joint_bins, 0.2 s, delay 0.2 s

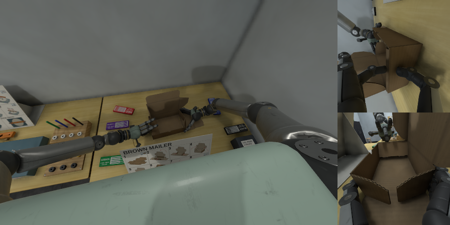R joints 46 41 -90 52 -36 69 101, 477 -177 819, -7 97 -23, 100 7 0, 126, tips 0 -87 137, 23 84 140, 0 83 140, -23 83 141. L joints 51 49 -109 98 7 15 42, 439 37 842, 22 -88 -42, -2 42 -91, 17, tips 0 14 127, 23 -96 135, 0 -21 130, -23 -95 136. Torso joints 826. Base. Head -12 58. Camera 120 -14 1538, 52 -11 -85, -21 -98 0

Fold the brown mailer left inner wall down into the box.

128 128 128 128 128 128 128 255 128 128 127 128 132 124 128 132 124 128 131 126 128 128 128 128 128 128 128 4 128 128 128 128 128 128 128 128 128 128 128 128 128 128 128 128 128 128
